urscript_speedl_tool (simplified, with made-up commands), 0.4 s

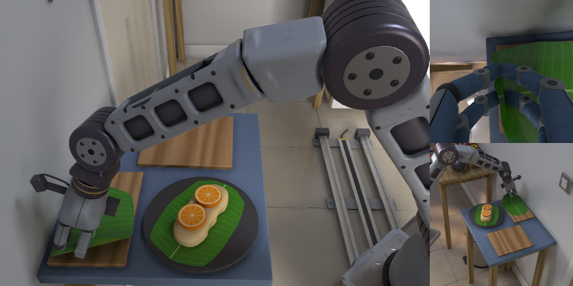R -255 638 410, -37 92 -12, 3 14 99, 0, tips 18 -7 146, 18 6 146, -18 11 145, -18 -6 145. Base. Camera 697, 0 69 73, 100 0 0

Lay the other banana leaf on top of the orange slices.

speedl(in_tool([0.041, 0.055, -0.195, -0.16, 0.04, 0.03]), a=5)
rq_move(255)
set_thumb([0.000, 0.000, 0.000])
set_index([0.000, 0.000, 0.000])
set_middle([0.000, 0.000, 0.000])
set_ring([0.000, 0.000, 0.000])
set_base([0.000, 0.000, 0.000])
